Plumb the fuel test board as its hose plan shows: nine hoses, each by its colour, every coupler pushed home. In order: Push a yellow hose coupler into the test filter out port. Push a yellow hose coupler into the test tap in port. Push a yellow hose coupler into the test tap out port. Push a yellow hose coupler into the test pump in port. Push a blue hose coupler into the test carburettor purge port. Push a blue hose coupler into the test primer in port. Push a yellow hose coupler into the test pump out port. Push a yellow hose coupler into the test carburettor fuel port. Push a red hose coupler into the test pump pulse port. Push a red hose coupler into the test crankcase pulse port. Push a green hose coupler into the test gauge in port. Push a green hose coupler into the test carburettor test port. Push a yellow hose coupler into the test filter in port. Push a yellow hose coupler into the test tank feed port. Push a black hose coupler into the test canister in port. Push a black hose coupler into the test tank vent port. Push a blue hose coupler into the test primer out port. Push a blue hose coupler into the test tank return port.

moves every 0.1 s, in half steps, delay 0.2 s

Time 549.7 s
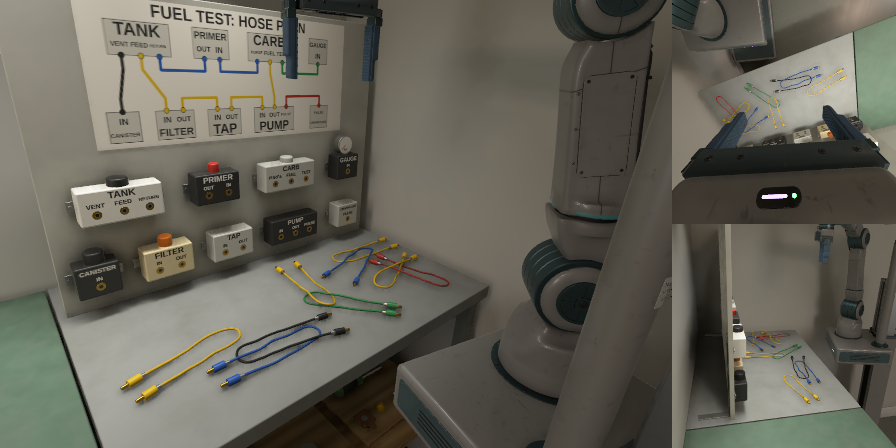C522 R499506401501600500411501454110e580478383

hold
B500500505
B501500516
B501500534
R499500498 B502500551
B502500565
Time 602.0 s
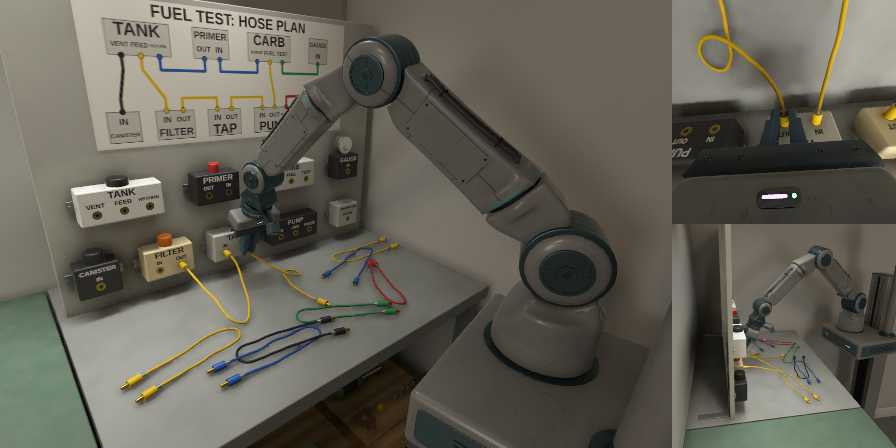C522 R450611472476592529424501435013e519501412

hold
hold
hold
R500500500500500500516
hold
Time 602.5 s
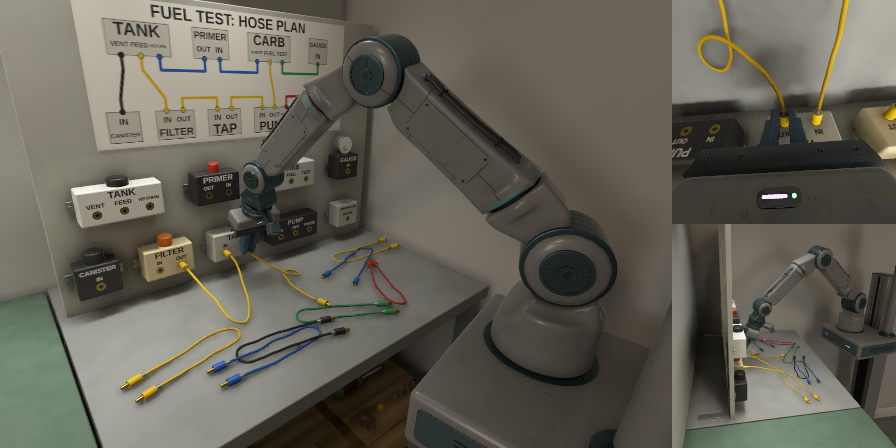C522 R450611472476592529424501435013e519501412

hold
hold
R502498499
R507482492
R517464480
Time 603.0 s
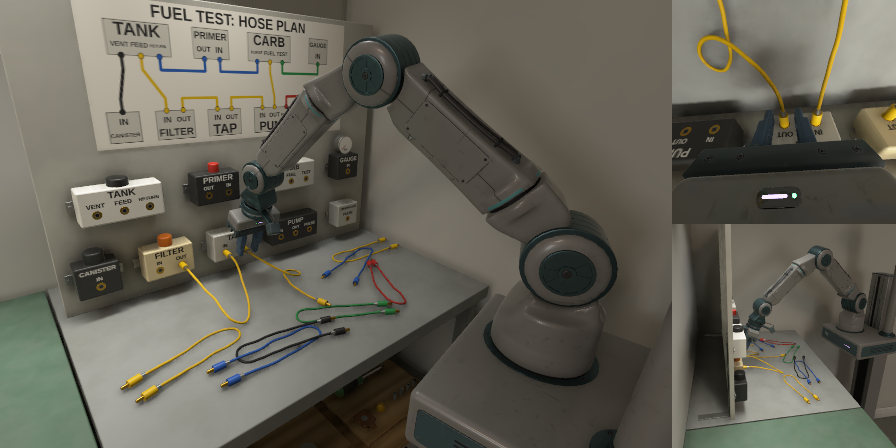C522 R450611472476592529424501434029e519501412

R529448465
R539444453500502500500
R546450450500516500500
R549464451501532502500
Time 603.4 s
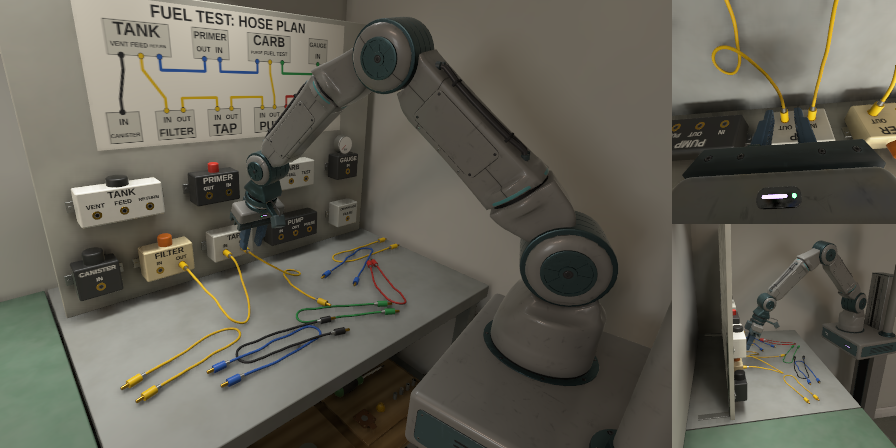C522 R454604467475592529424501434029e522496408

R536484469503550501500
R517500494503562501500
R504510509503568501500
R502512513503570501500
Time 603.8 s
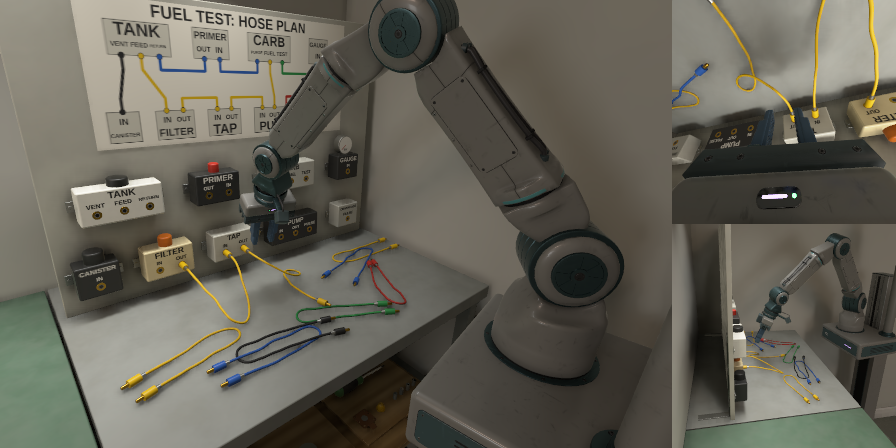C522 R463597459482592536411500455029e526488395

R507510505503570501500
R509510500502570499500
R513508494500570500500
R519508488498568501497
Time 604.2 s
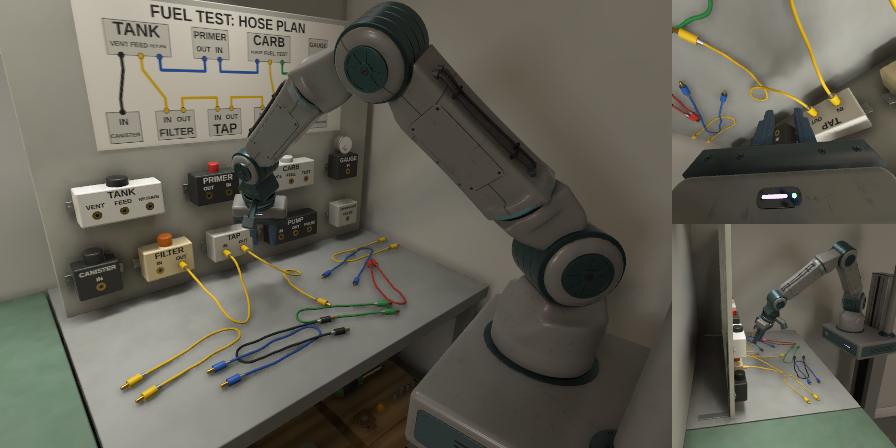C522 R464599461501591541400500502029e515496384

R523508479496568502500
R527508473496570502500
R529506468495570503500
R531506464495568503500
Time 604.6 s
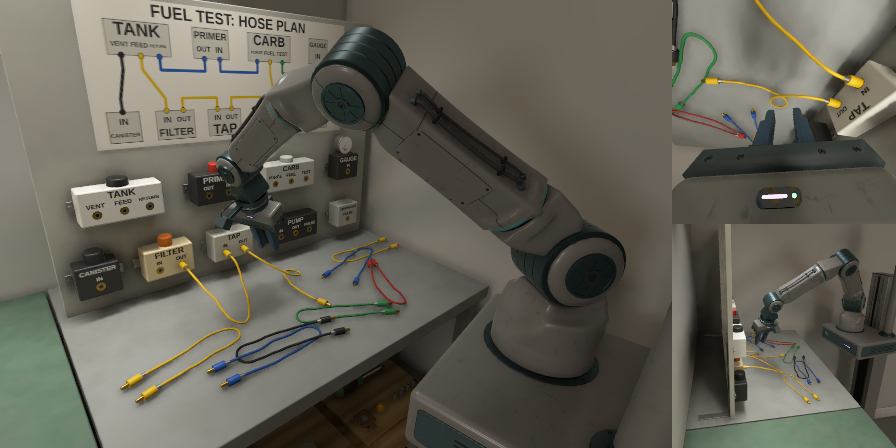C522 R468601458519592535412500548026e509504380

R533508463494568505500
R534512465496570504500
R537516470497570504500
R539522476499568503500
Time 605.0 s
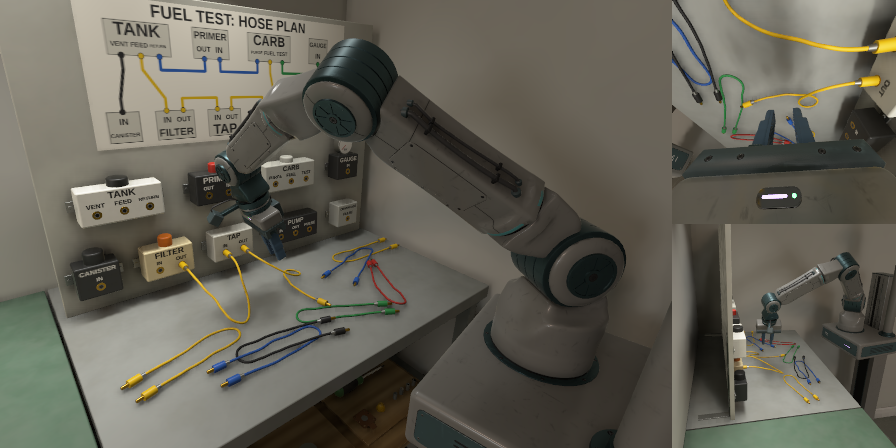C522 R474602451530593520445500583026e506508378

R543528483499568503500
R544532489498570501500
R547538496499570498500
R548542503499568498500
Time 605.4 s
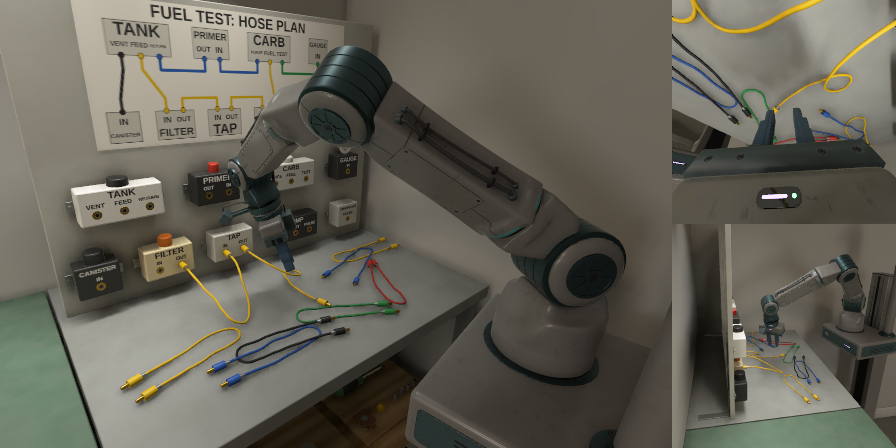C522 R482607446534594504490500599026e505510379

R549544504498568496500
R547544503498564496500
R538542496498550496500e488526520
R525536487499532498500
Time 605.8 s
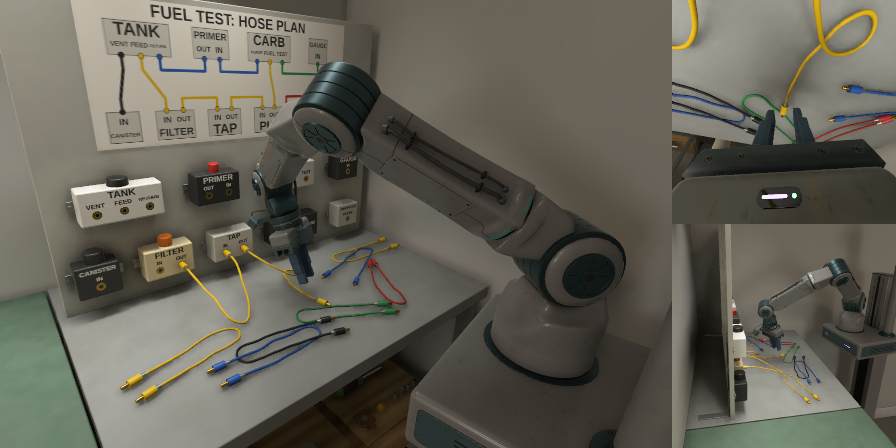C522 R491615447534593487537500593026e503514385

R513522487500516500500
hold
hold
hold
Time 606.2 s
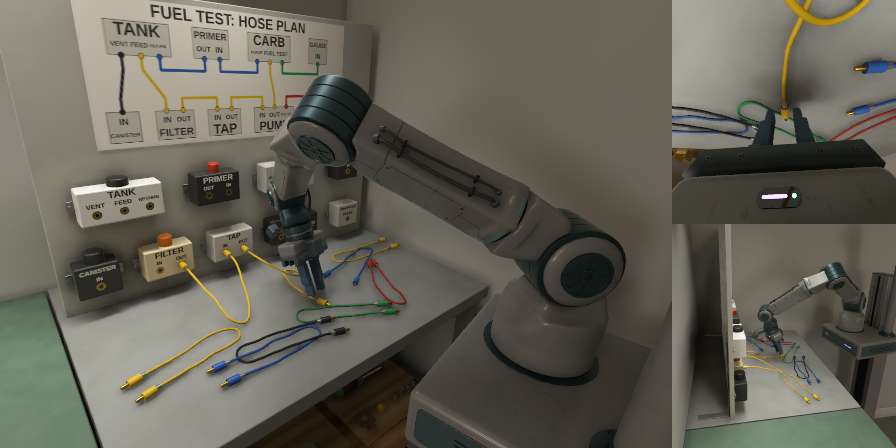C522 R496621445531593480555500583026e501518387

R503506501500500500503
R507514501
R511520499498502501500
R510520497
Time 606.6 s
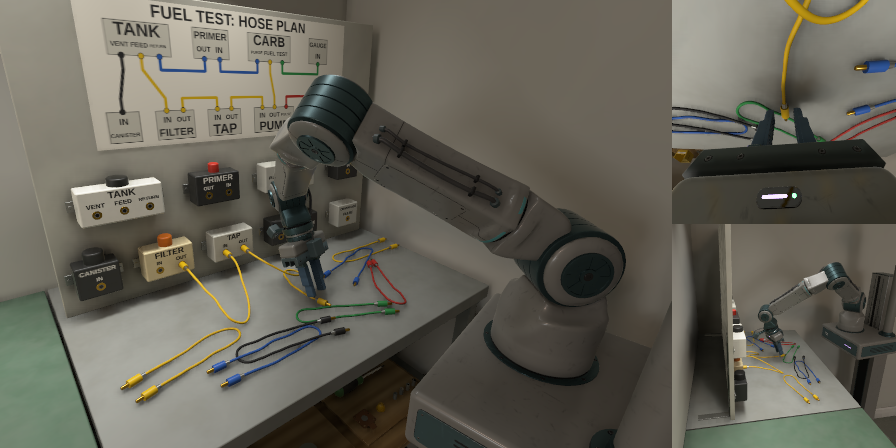C522 R496622445531593480555500583029e501518387

R506518499
R503516501
R501512502
hold
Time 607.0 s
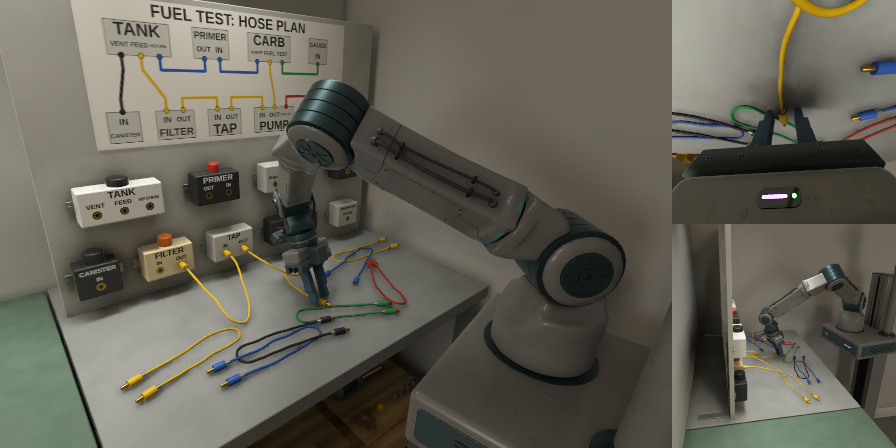C522 R498626445531593479556500583029e500519388

R500502500
R500500500500500500472
hold
R500500500
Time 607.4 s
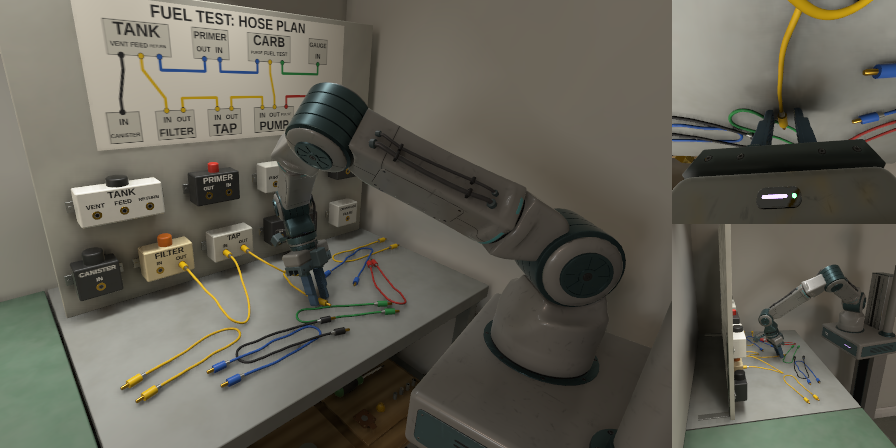C522 R498627445531593479556500583028e500520389

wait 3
R500474500
R500446500500498500500
R499428503500484500500
R496434504500466500500
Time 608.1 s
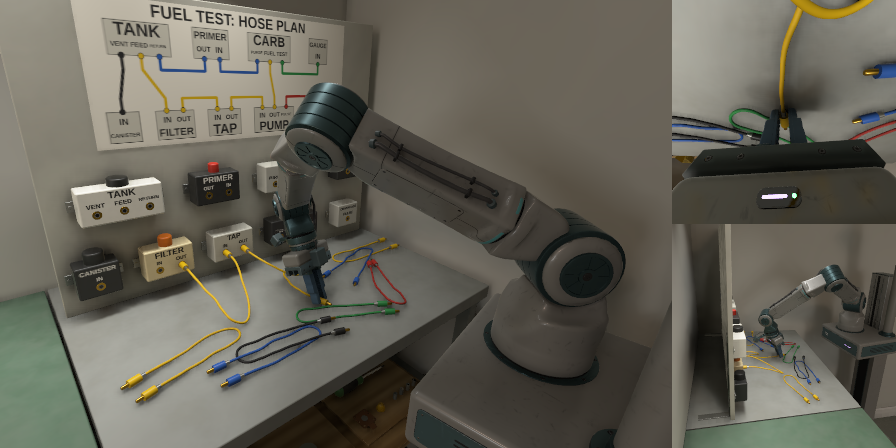C522 R498626445531593479556500583012e500520389

R490452507502450499500
R490468507502440499500
R488478508500434500500
R488480508500432500500
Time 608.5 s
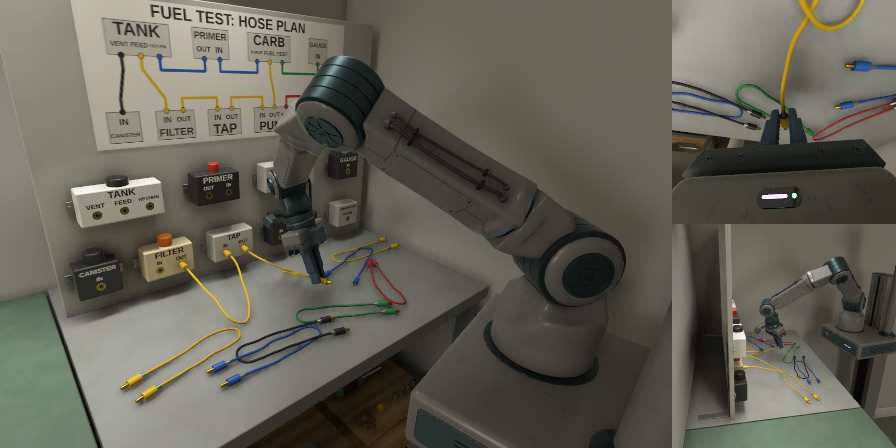C522 R497613446534593486538500592012e504512384

R488480508500432500500
R488482508502432499500
R487484509500434500500
R488486511501434502500
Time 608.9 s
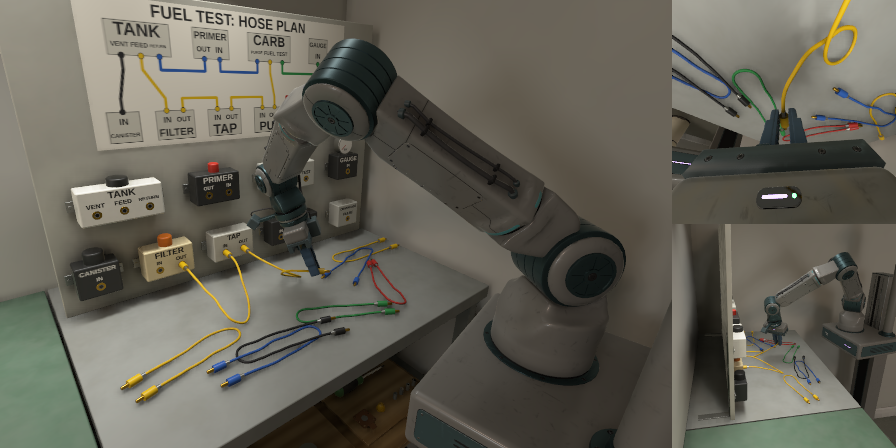C522 R495609447537593502493500600012e507507380

R488490513501434502500
R488492511501434502500
R487496513500434500500
R488500515500434500500
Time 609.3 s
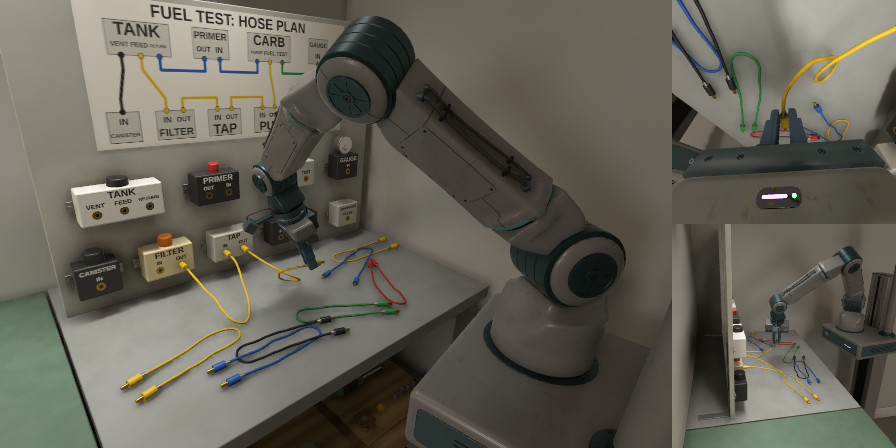C522 R492606449531593519449500586012e511501377

R488506517500434500500
R488508517500432500500
R488506520500432500500
R488504524501434502500
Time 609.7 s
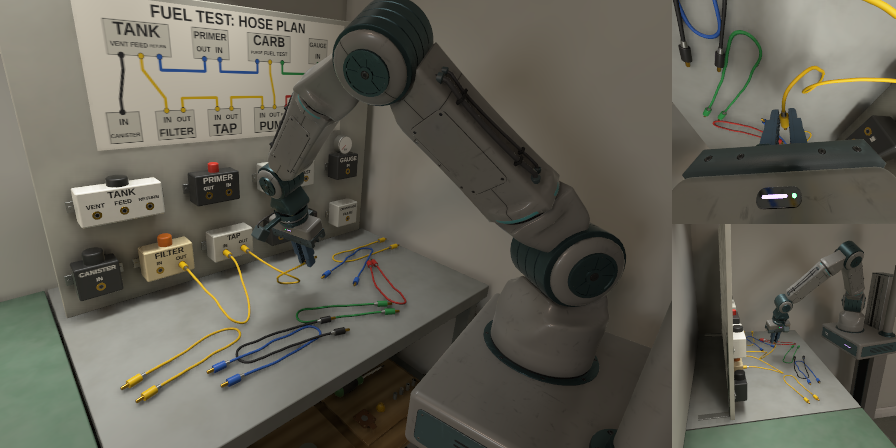C522 R490606452520593530416500554012e516495378

R486502530499434503500
R486500534498434501500
R487496540500434500500
R486494543500434500500
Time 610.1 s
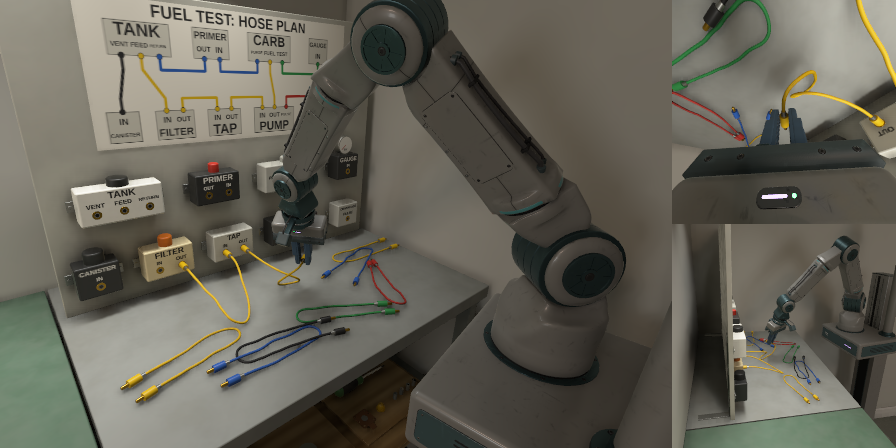C522 R487608456504593536400500510012e521490385

R486492547500432500500
R485492555499434498500
R481496561500442500500
R479504564498452501500
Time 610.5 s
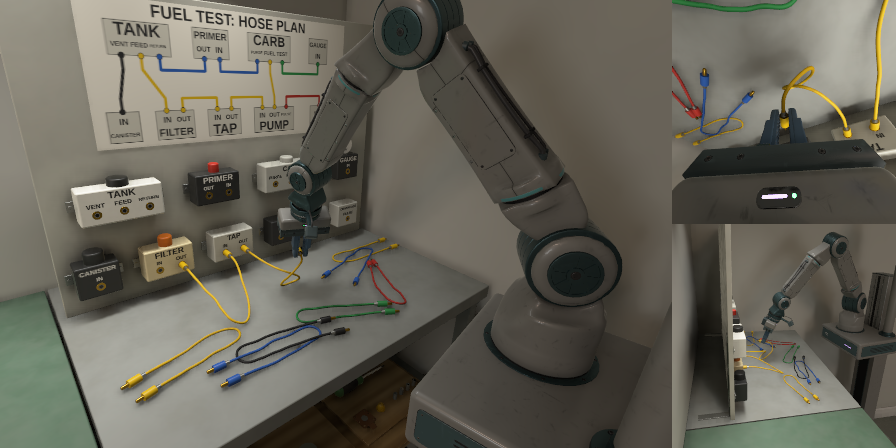C522 R484607465488594533407501464012e530486401

R477512561498470501500
R479516556500486500500
R479518547
R482516540
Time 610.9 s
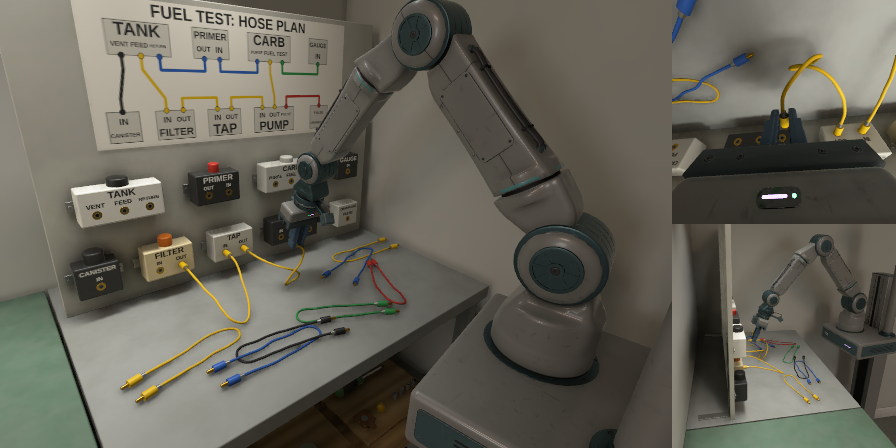C522 R480607477478594526424500436012e537489419

R491510527
R497504513
hold
hold
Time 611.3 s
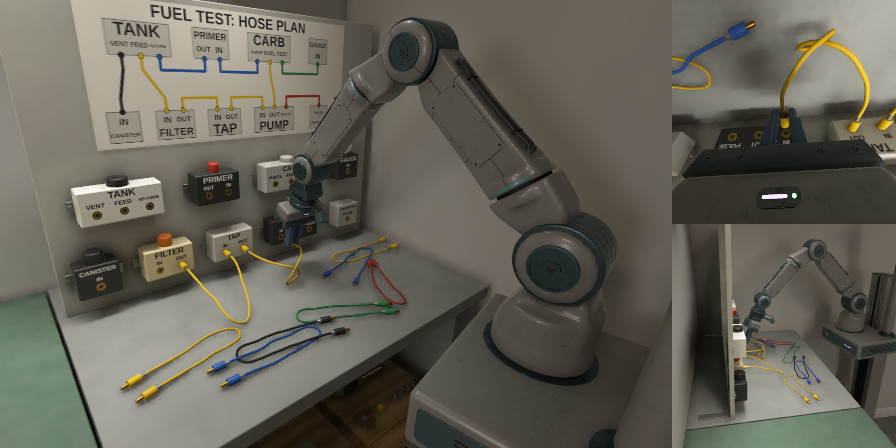C522 R476611485478594526425500434012e535494425

R498500501
R495500503
R491500504
R490500507
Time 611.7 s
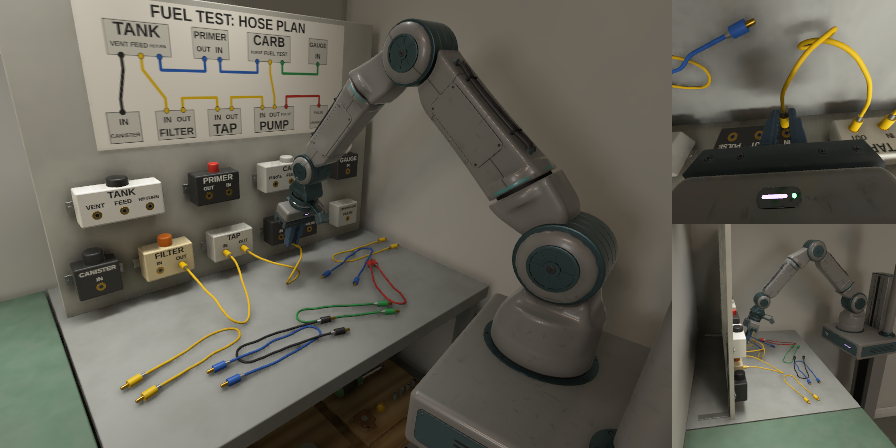C522 R476611486477594526425500434012e535494425

R491500509
R492500511
R494500510
R493500508
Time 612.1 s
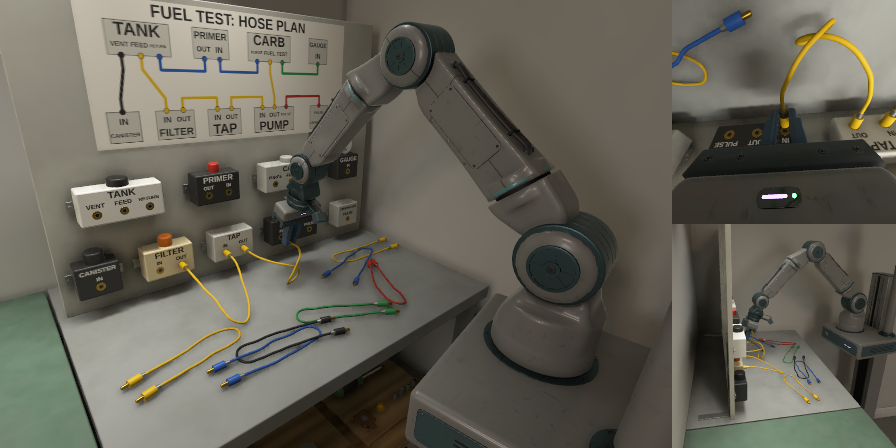C522 R474611487477594526425500434012e534496426

R493500508
R489500510
R488500513
R487500513
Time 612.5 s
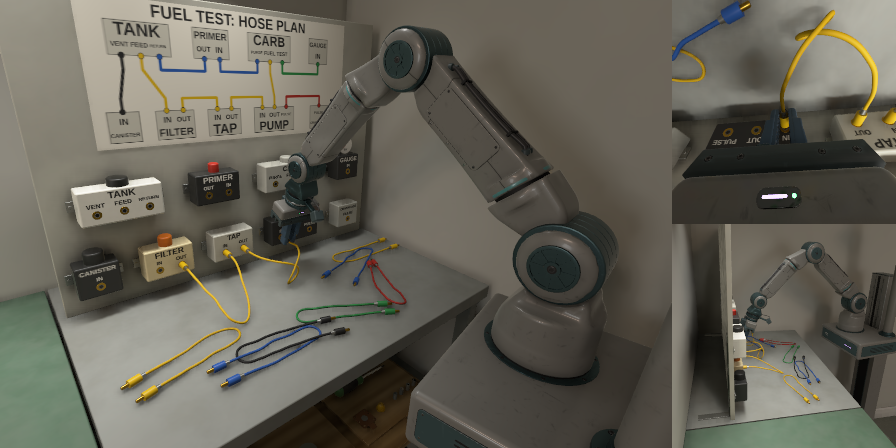C522 R473611488478594526424500434012e533497427

R487500513
R484500517
R482500518
R479500522
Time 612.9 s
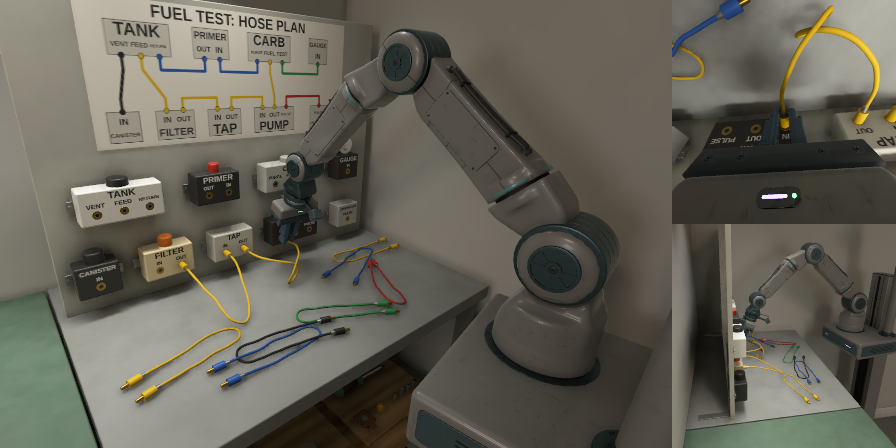C522 R473611489479594525424500435012e533498428

R498502501500500500500
R496500502502500504500
hold
hold
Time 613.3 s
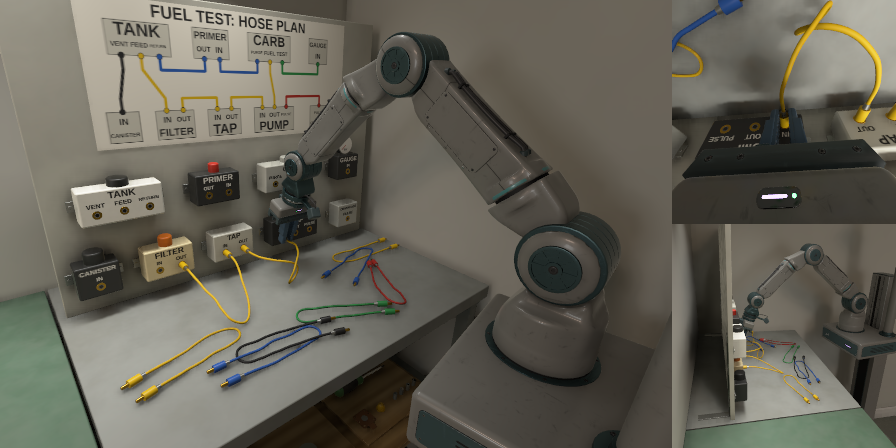C522 R472611490479595525424501435012e533499428

R497500504
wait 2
R498500501
R499500498
R501498497
hold
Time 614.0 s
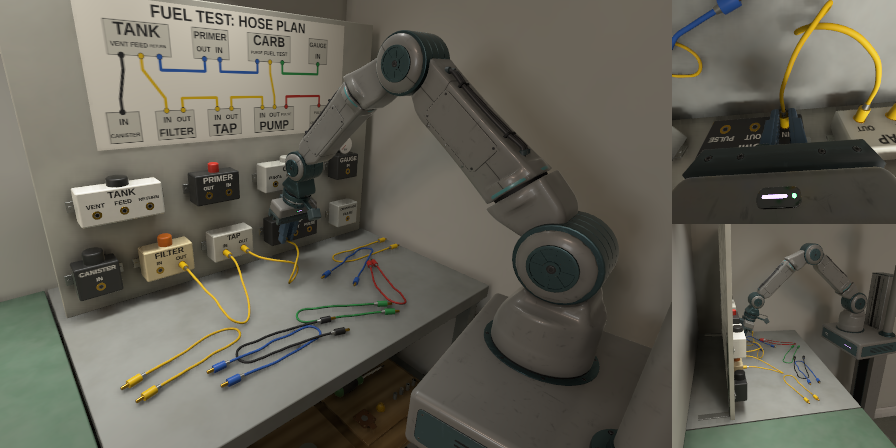C522 R472611490478594525424500435012e533498428

hold
R501498497501500502516
hold
hold
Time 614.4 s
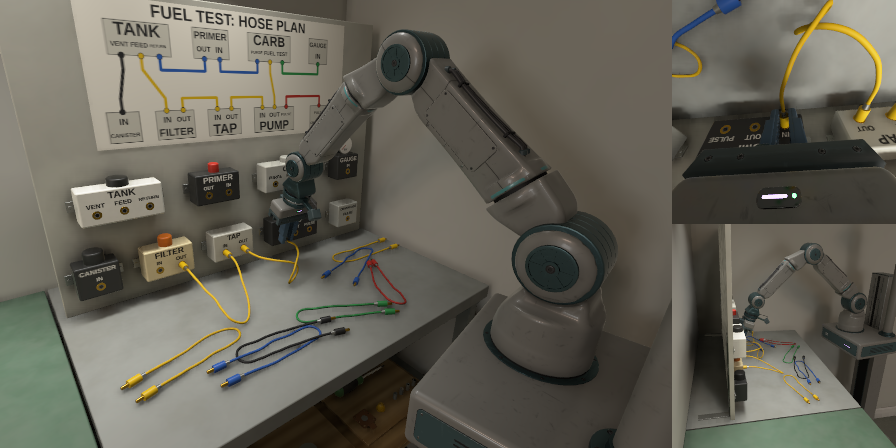C522 R472611490478594526424500435012e533498428

hold
R504494498
R513476487
R524456472
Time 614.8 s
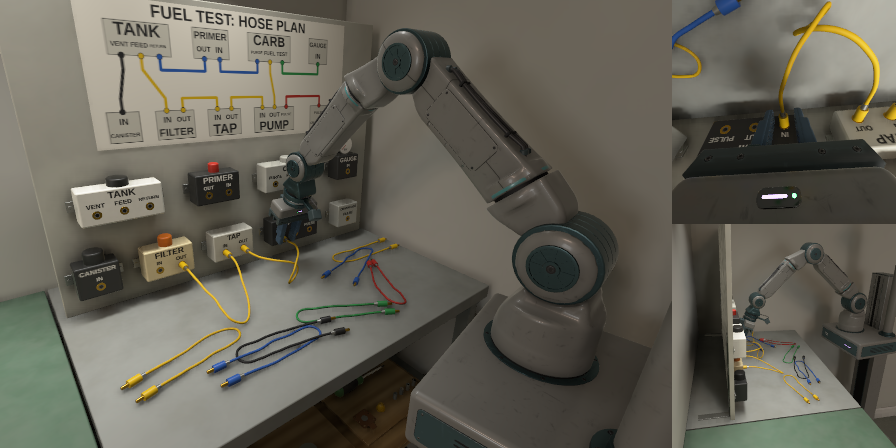C522 R472611490477594526424500435028e533498428

R537444457
R546444454502494499500
R560458463502478499500
R563478484503460501500
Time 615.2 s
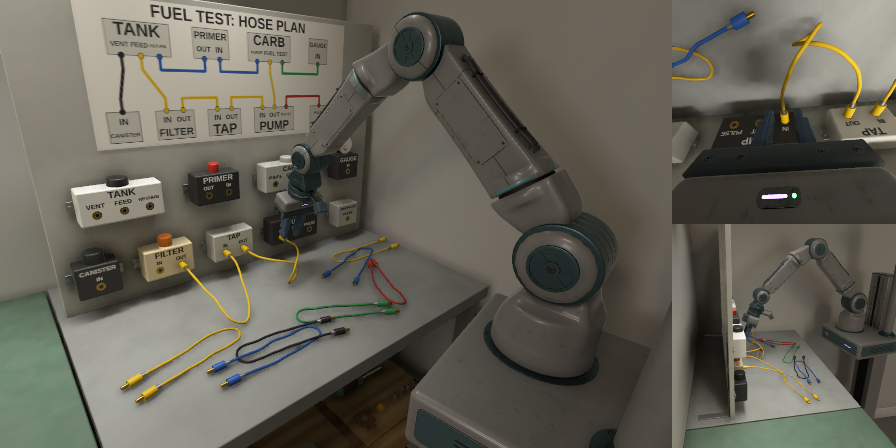C522 R476603485477594526424500435028e538491423

R556502519502446504500
R543518541502438504500
R537524546502432504500
R537520533502430504500
